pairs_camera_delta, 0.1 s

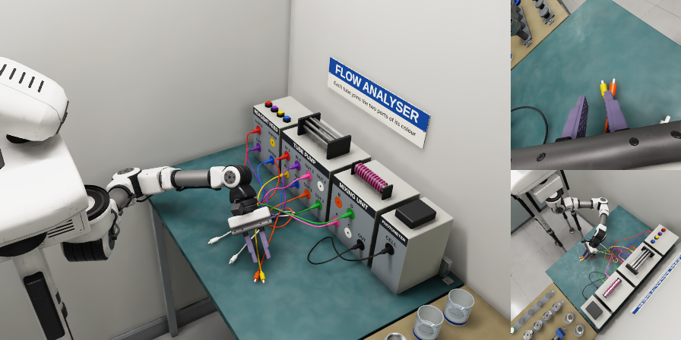R 16 229 1352, 30 95 -13, -95 30 2, 25. Base. Camera 1028, 0 -81 -58

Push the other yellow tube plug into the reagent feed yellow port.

position x=+4 y=+12 z=-12 rotation rx=+2.0 ry=+7.3 rz=-10.1 grip=-4 | base forward=+0 left=+0 turn_left=+0.0
